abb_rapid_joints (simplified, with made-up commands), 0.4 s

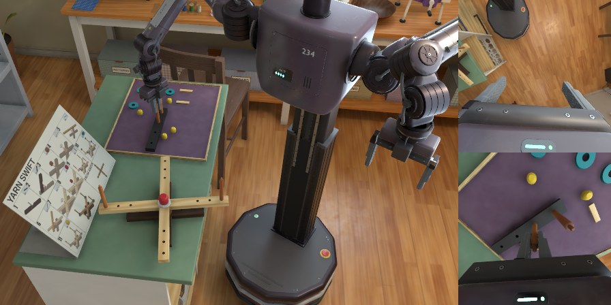R joints 79 120 -124 104 -46 -5 -17, 127 -562 921, -1 0 -100, -100 5 1, 12. L joints 15 140 3 124 -74 51 126, 330 359 1329, 0 0 -100, 0 100 0, 110. Torso joints 890. Base. Camera 1098 418 2084, -58 -38 -72, -56 83 1
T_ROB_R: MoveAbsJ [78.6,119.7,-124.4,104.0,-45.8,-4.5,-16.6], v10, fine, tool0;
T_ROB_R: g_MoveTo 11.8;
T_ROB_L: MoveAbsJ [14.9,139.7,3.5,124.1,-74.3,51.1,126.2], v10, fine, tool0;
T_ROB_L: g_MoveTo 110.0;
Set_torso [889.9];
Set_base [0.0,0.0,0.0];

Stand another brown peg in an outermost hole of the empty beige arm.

T_ROB_R: MoveAbsJ [77.1,122.5,-118.1,107.7,-50.5,-4.7,-17.0], v80, fine, tool0;
T_ROB_R: g_MoveTo 0.0;
T_ROB_L: MoveAbsJ [14.9,139.7,3.4,124.0,-74.3,51.1,126.1], v10, fine, tool0;
Set_base [0.1,0.1,0.0];
